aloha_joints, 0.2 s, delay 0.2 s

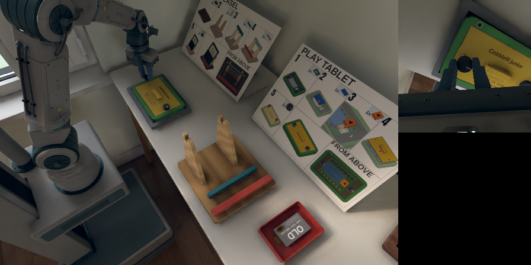R joints 14 17 45 116 -15 53 -171, 440 172 835, 0 0 -100, 49 -87 0, 24. Torso joints 333. Camera 173 -568 1473, 34 49 -80, 81 -58 -2
[0.242, 0.291, 0.778, 2.023, -0.259, 0.926, -2.978, 0.22, 0.333]

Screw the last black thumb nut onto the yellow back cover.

[0.217, 0.326, 0.760, 2.053, -0.297, 0.871, -2.938, 0.00, 0.333]
